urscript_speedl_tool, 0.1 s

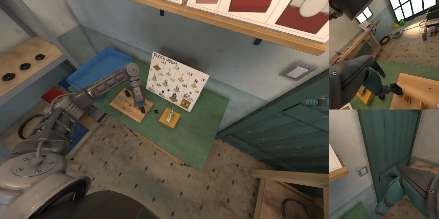R 415 233 134, 0 82 57, 100 0 -1, 96, tips 15 -12 123, 21 106 124, 4 106 125, -13 107 122. L -162 632 349, 1 100 -1, -28 1 96, 16, tips 15 -25 125, 15 -69 126, 6 -43 74, -10 -40 66. Base. Head 31 64. Camera 775, 0 90 44, 100 0 0

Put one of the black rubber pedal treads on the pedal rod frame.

speedl(in_tool([0.000, 0.000, 0.000, 0.00, 0.00, 0.00]), a=5) # right
rq_move(0) # right
set_thumb([0.000, 0.000, 0.000]) # right
set_index([0.000, 0.000, 0.000]) # right
set_middle([0.000, 0.000, 0.000]) # right
set_ring([0.000, 0.000, 0.000]) # right
speedl(in_tool([0.007, 0.001, 0.058, -0.02, 0.03, 1.03]), a=5) # left
rq_move(211) # left
set_thumb([0.000, 0.000, 0.000]) # left
set_index([0.000, 0.000, 0.000]) # left
set_middle([0.000, 0.000, 0.000]) # left
set_ring([0.000, 0.000, 0.000]) # left
set_base([0.000, 0.000, 0.00])
set_head([0.00, 0.00])
